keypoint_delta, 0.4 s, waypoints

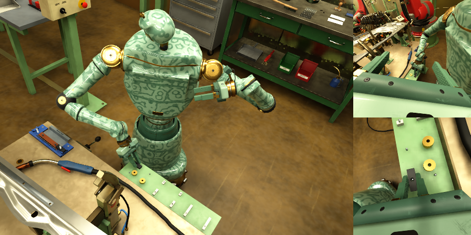R -80 1146 803, 46 82 -34, -58 -1 -82, 20. L 161 694 847, -96 29 -3, 10 41 91, 110. Base. Camera 1824, 8 70 71, 99 -11 0

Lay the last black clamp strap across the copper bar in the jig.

R487429482488500484510501516 B500500500
